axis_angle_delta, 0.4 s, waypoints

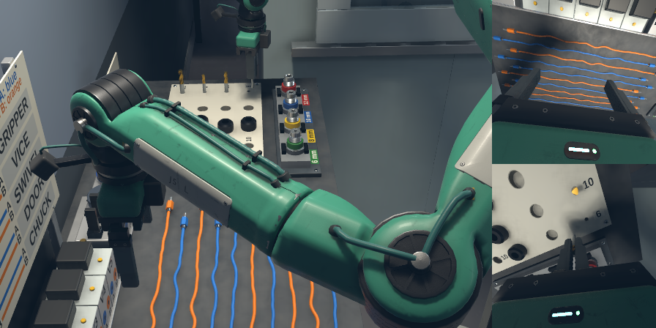R 472 -504 952, 0 -1 -100, -25 -97 0, 5. L 619 295 1118, 0 0 -100, 0 -100 0, 110. Base. Camera 456 890 1676, 2 -81 -59, -100 -1 -2

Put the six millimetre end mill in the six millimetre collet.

right position: -4.7 14.5 3.0; rotation: 0.59 0.80 0.01 0.2; gripper: 0.0
left position: 0.0 0.0 0.0
base: 0.0 0.0 0.0
